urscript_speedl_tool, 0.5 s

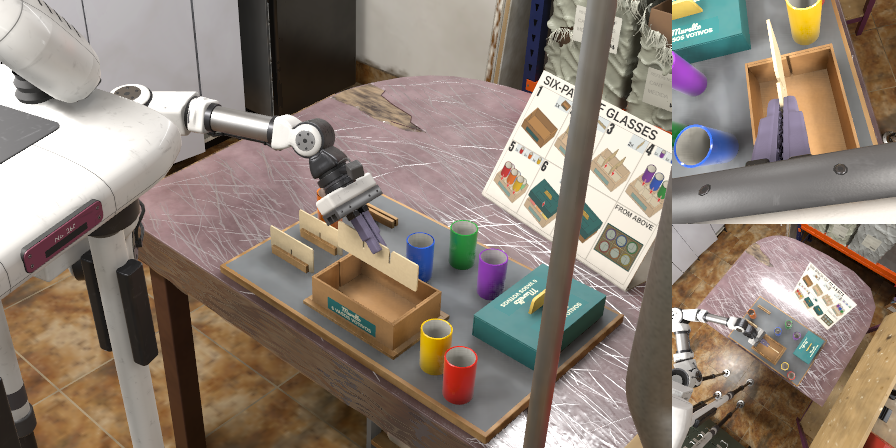R 64 1014 1405, 51 70 -50, -70 0 -72, 2. Base. Camera 1175, -1 57 82, 100 1 0

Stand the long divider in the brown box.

speedl(in_tool([-0.005, 0.011, 0.020, 0.00, 0.00, 0.00]), a=5)
rq_move(254)
set_base([0.000, 0.000, 0.000])
